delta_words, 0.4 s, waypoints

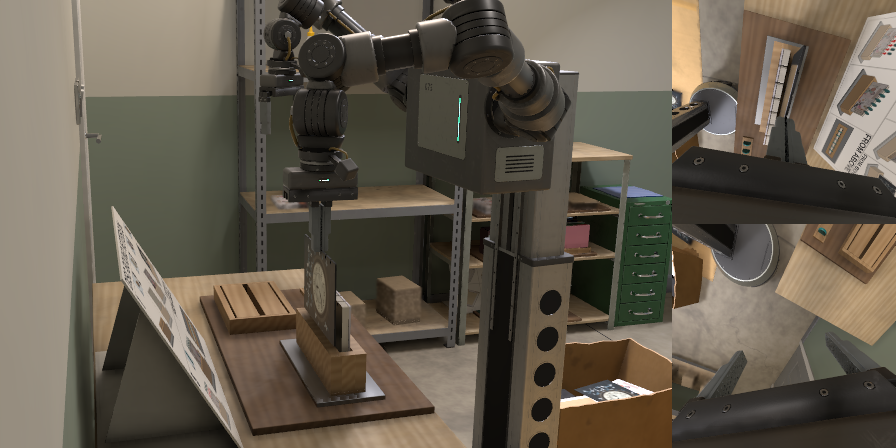R -122 242 1920, 0 100 0, -54 0 -84, 110. L -21 346 1276, 0 100 0, -96 0 -28, 2. Base. Camera 578, 0 24 97, 100 -1 0

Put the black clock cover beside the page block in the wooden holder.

R right 0 L right 5 down 1 away 2 tipaway 0 close 2 B500500500
